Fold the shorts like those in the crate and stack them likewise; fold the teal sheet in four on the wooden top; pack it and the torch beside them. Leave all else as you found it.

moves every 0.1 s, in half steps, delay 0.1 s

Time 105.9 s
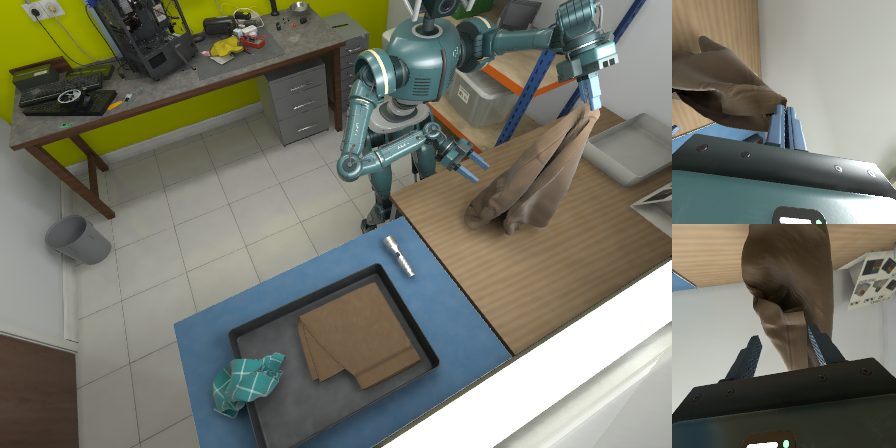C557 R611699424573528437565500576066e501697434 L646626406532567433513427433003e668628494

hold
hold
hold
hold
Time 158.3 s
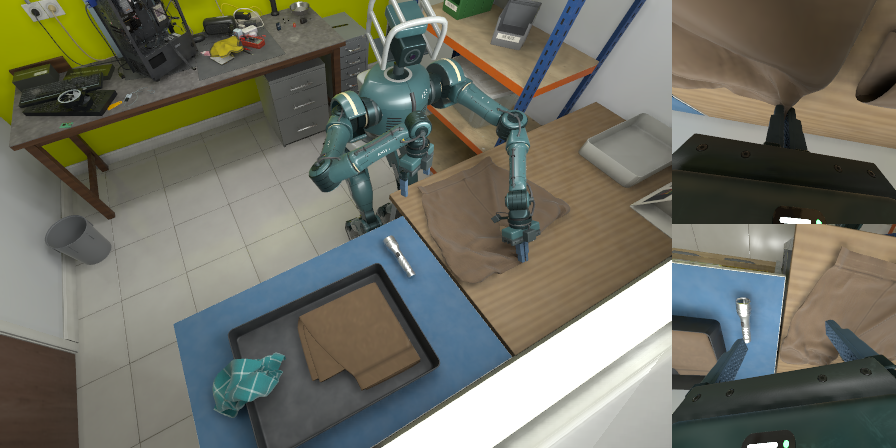C557 R554696414513599489569499573110e482680412 L647749368523577440593500536004e646692474

hold
hold
L509504493498500499500
L515510486495500497500
L516512483493500498500
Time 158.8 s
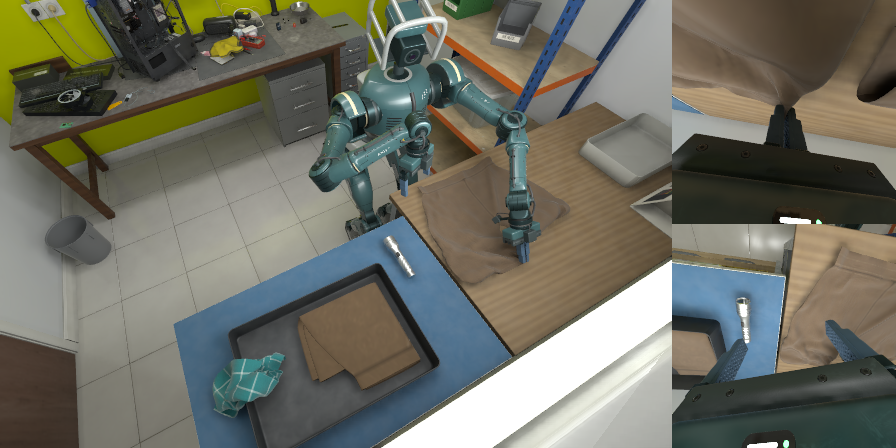C557 R554696414513599489569499573110e482680412 L648750367524576439593500536004e646693474

L514508484493500498529
L509504489
L505502496
hold
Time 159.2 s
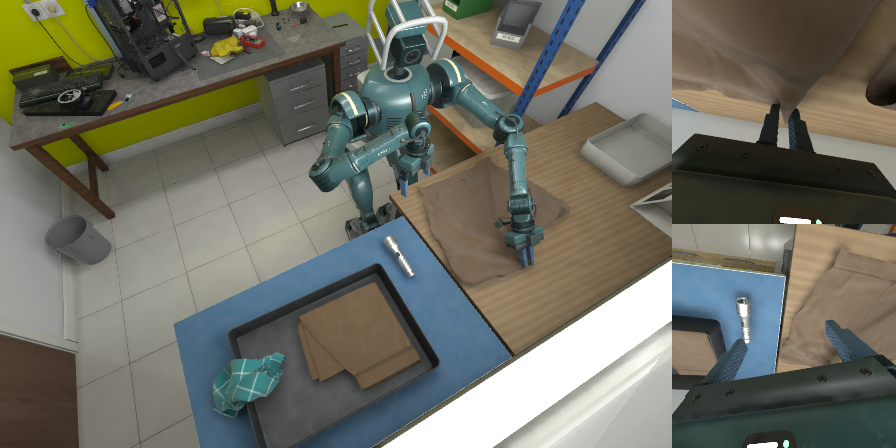C557 R555696414513599489569499573110e482680412 L651751364525573437593500536019e644695473

L500500500
hold
hold
hold
L501474502505500503511
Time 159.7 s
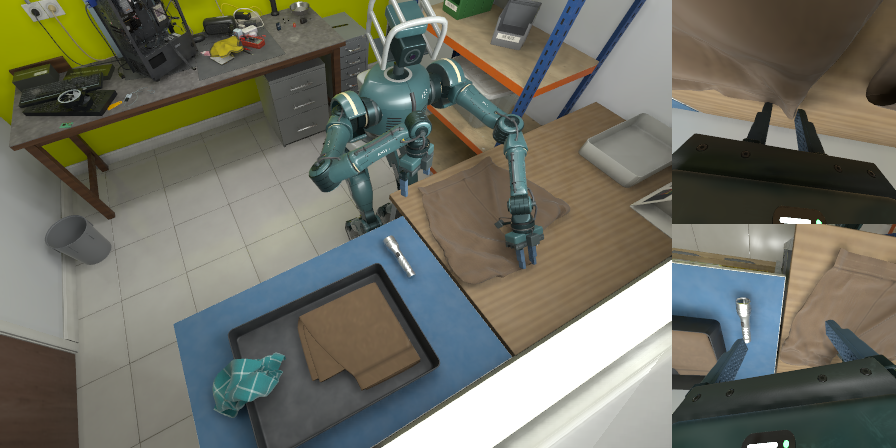C557 R555696414513599489569499573110e482680412 L651751364525573437593500536033e644695473

L502448506509500504522
L504436507509500504500e501458498
L503440512512500505521
L505440534517500508500
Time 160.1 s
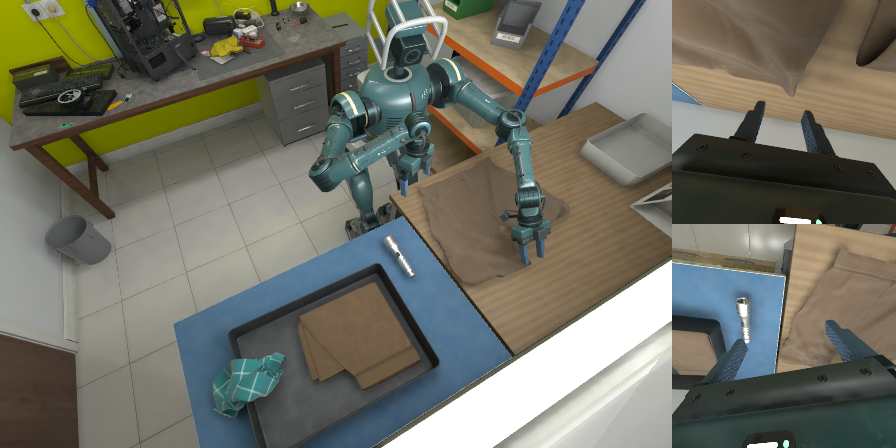C557 R555696414513599489569499573110e482680412 L652741366523577441593500536056e644690473

L504442561524498510512
L508442575526498512500
L506444575526498512509
L506444575528496511500
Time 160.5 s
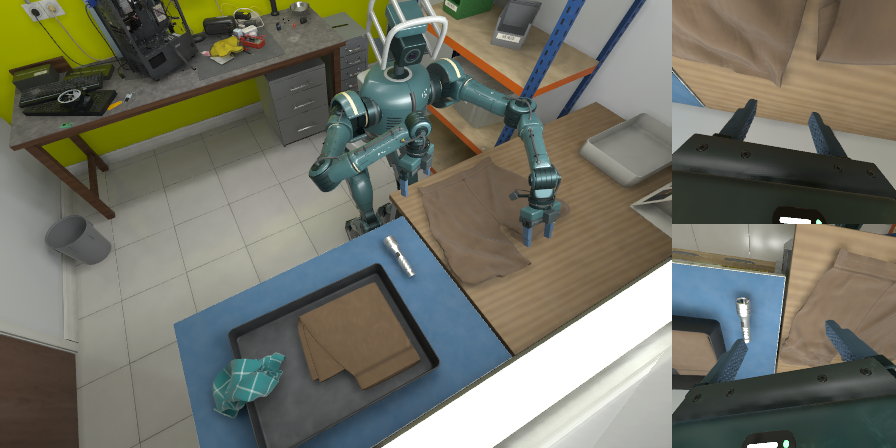C557 R555696414513599489569499573110e482680412 L653728378517588455593501538077e649682477

L506442575528496511509
L506442575526496512500
L506442575526496512509e513460523
L507442577528498511500
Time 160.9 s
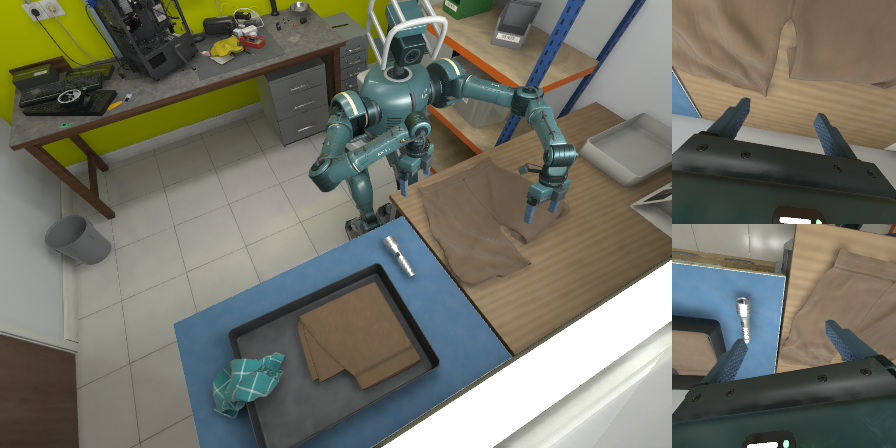C557 R554696414513599489569499573110e482680412 L654716394511596473591501541094e654674482

L507446571525498510500
L506466546516498506500
hold
hold
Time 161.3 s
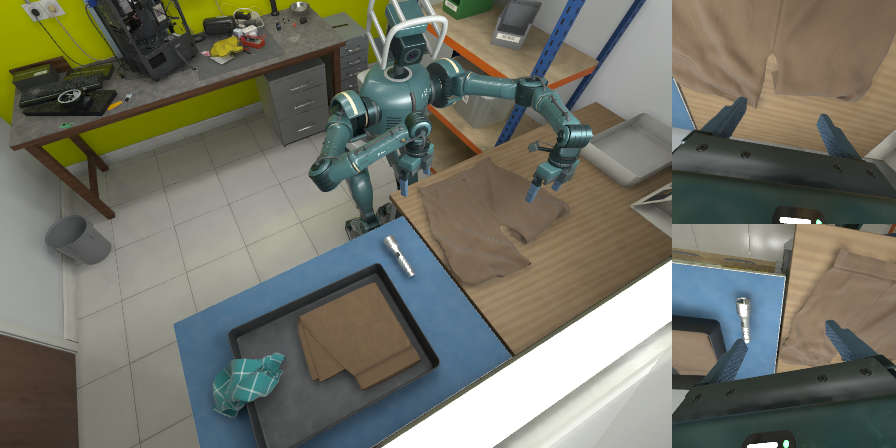C557 R555696414513599489569500573110e482680412 L655707406506599487591500542099e656668486

hold
L498514499502484501495
L496526495503470503490
L496532493503464503500
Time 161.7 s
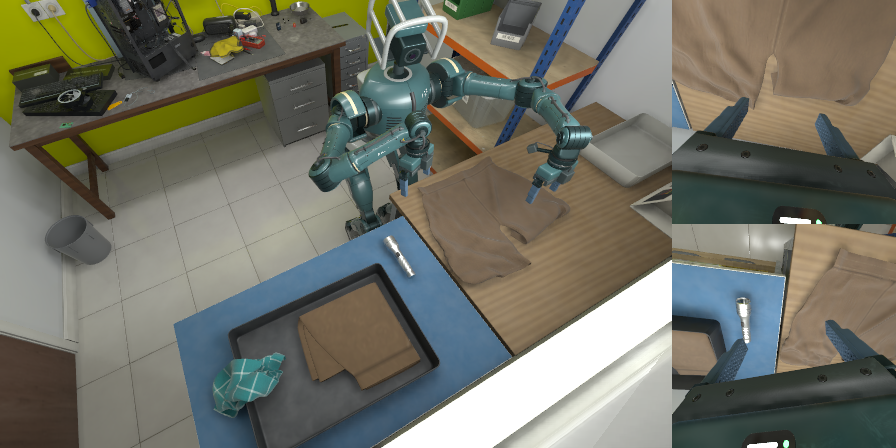C557 R554696414513599489569500573110e482680412 L655708405506599488587500549090e655668486

L494532493501464504494
L494532493501464504500
L496532493503464503495
L496530493503464503500
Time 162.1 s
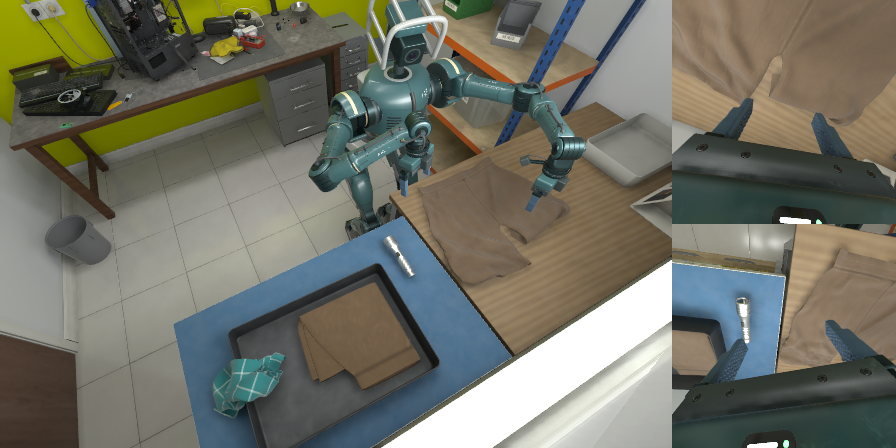C557 R555696414513599489569500573110e482680412 L654715404506599491571502570079e654671484

L494530493501464504494
L494532493501464504500e492506492
L496530493501466504495e491506490
L493528491501466504500
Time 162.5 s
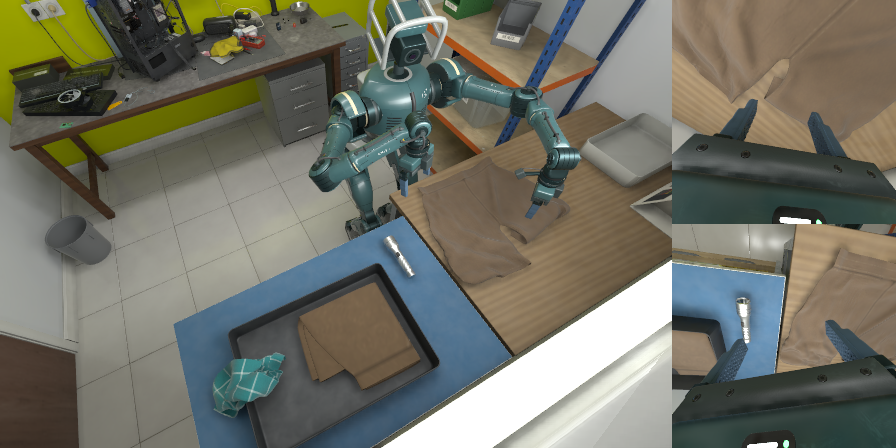C557 R555696414513599489569500573110e482680412 L653722403506600494550502587068e652674481

L494530493501464504495
L494532493503464503500
L496530493503466503494
L494530493503466503500
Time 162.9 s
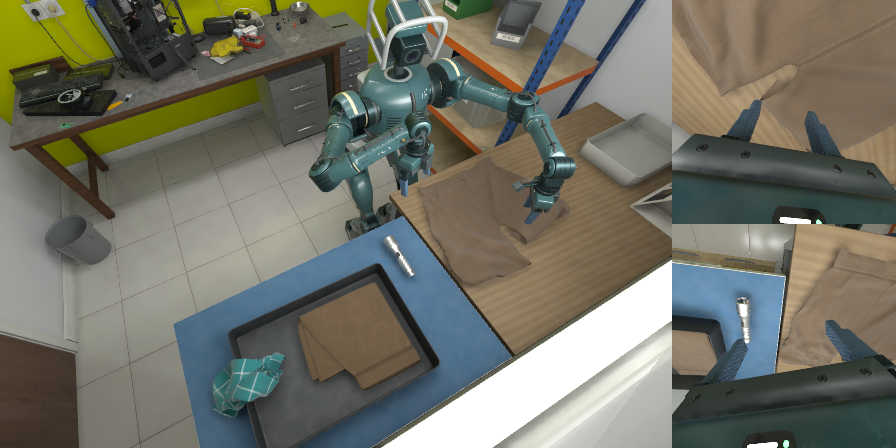C557 R555696414513599489569500573110e482680412 L651728401504600497526502597057e650677479

L494530493501464504495
L494530493501464502500
L494532493501466504494
L494532493501466504500
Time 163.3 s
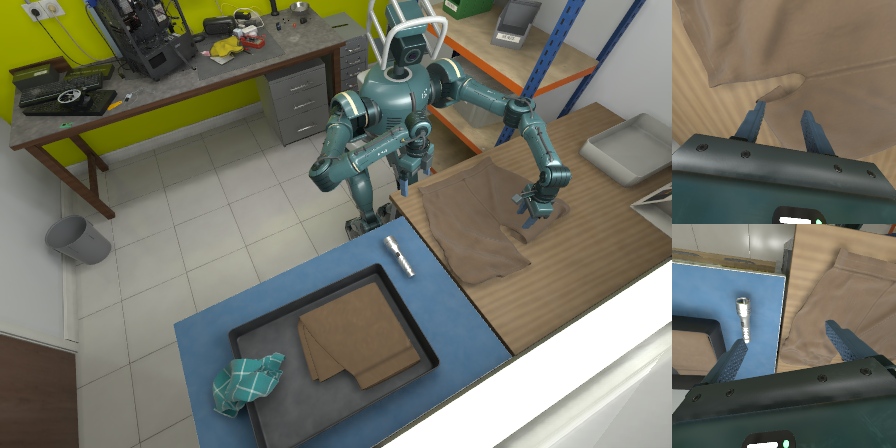C557 R555696414513599489569500573110e482680412 L650735400503600498499502600046e648681476

L493530491501464504495
L493530491503464503500
L496528493503468503500
L497518497501480502500
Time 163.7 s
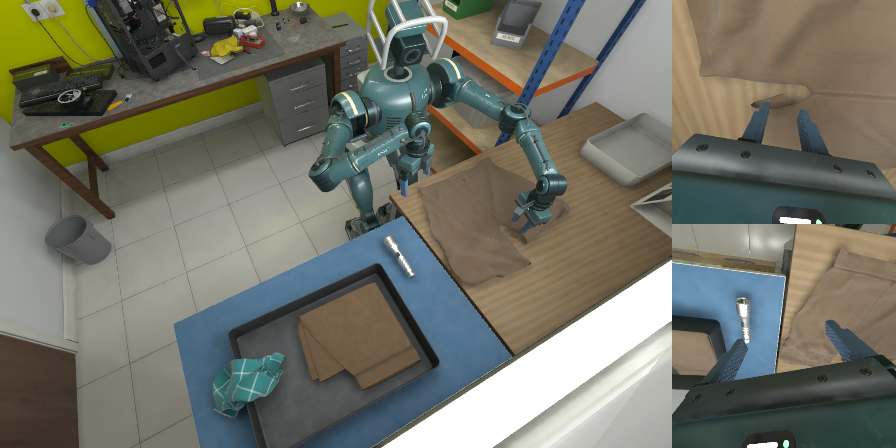C557 R554696414513599489569499573110e482680412 L649742398500600500473500596040e645685473

hold
hold
L500500500
L500502500500498500503
L503514495500488500500
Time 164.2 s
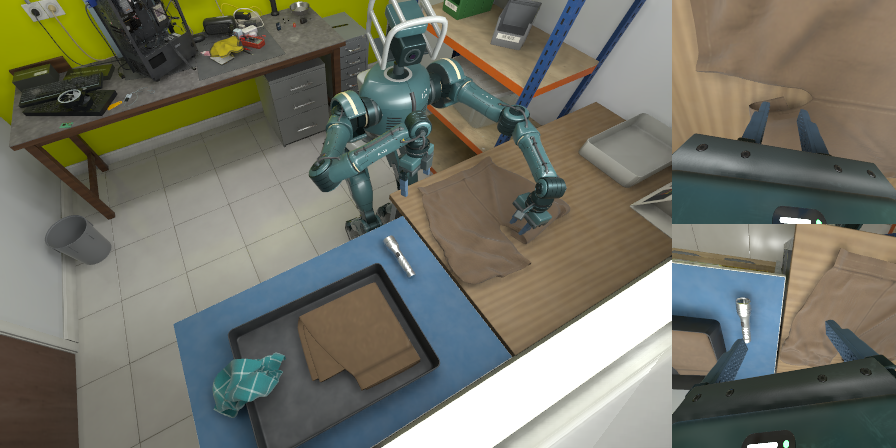C557 R555696414513599489569499573110e482680412 L649743398500600500467500595040e644686473

L506528492500476500503
L506536490502470499500
L506534490502472499500
L502528493500482500500
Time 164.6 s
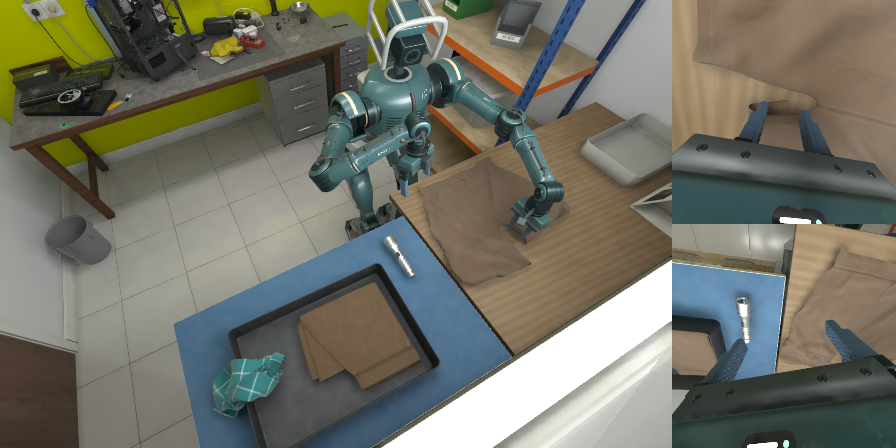C557 R555696414513599489569500573110e482680412 L650748396500600500454500589044e642689471

L501520498
L502514499
L500514500
L500514500
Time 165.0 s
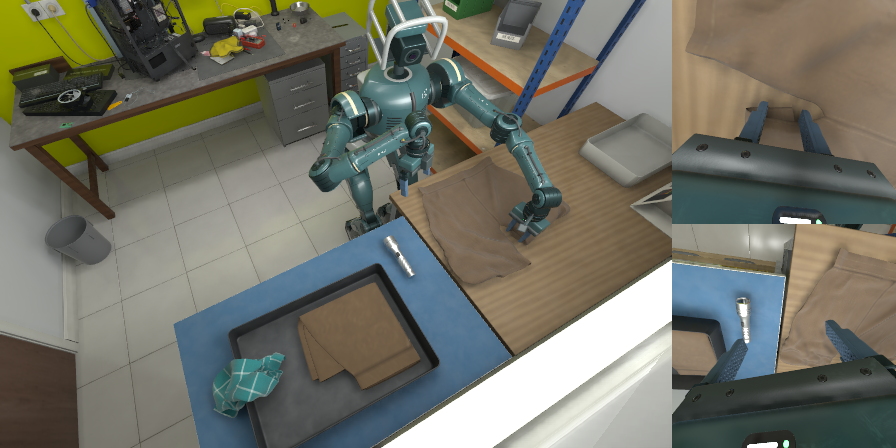C557 R555696414513599489569500573110e482680412 L650753396500600500447500585044e639692470

L500514500
hold
hold
hold
